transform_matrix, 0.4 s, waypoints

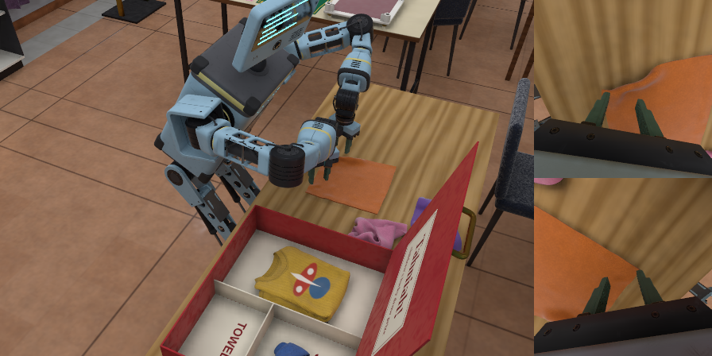R 386 -48 873, -1 -4 -100, -68 -74 3, 47. L 397 153 873, 0 1 -100, 95 -32 -1, 46. Base. Camera 793 -1297 2056, -32 67 -67, 90 44 0
right matrix: 0.737 -0.675 -0.011 0.386 -0.675 -0.737 -0.036 -0.048 0.016 0.034 -0.999 0.873; gripper: 0.047
left matrix: 0.322 0.947 -0.003 0.397 0.947 -0.322 0.010 0.153 0.008 -0.006 -1.000 0.873; gripper: 0.046
base: 0.000 0.000 0.000

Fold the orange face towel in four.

right matrix: 0.375 -0.927 -0.009 0.427 -0.927 -0.375 -0.024 -0.048 0.019 0.017 -1.000 0.891; gripper: 0.044
left matrix: 0.165 0.986 -0.001 0.433 0.986 -0.165 0.000 0.162 0.000 -0.001 -1.000 0.892
